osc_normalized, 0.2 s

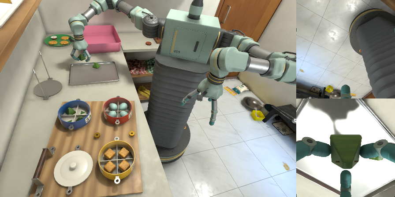R 71 -670 88, 0 -1 -100, -67 74 0, 47, tips 0 -30 133, 24 16 133, -30 18 136. L 438 114 238, 0 0 -100, 0 -100 0, 142, tips 0 82 147, 71 -41 147, -71 -41 147. Base. Camera 976 -51 732, -72 -10 -69, -23 97 10

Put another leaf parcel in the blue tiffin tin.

[0.168, 0.095, 0.098, 0.005, 0.011, 0.164, 0.55, 0.000, 0.000, 0.000, 0.000, 0.000, 0.000, 0.000, 0.000, 0.000, 0.000, 0.000, 0.000, 0.000, 0.000, 0.000, -1.00, 0.000, 0.000, 0.000, 0.000, 0.000, 0.000, 0.000, 0.000, 0.000, 0.000, 0.000, 0.000]
